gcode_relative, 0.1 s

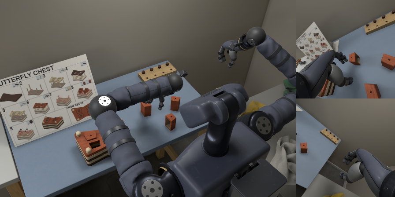R 418 -451 252, 0 0 -100, 100 -9 0, 32, tips 15 23 124, 23 70 126, 6 71 125, -10 40 66, -22 39 60. L 493 -102 126, 0 0 -100, -96 -27 0, 56, tips 15 -11 125, 24 -82 125, 6 -83 125, -10 -40 66, -21 -39 59. Base. Camera -297 500 1147, 57 -42 -71, -58 -81 1

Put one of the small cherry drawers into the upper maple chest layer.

T2 G91 G1 X-16.8 Y-11.3 Z-4.0 A-0.5 B0.1 C-3.5 S56.4
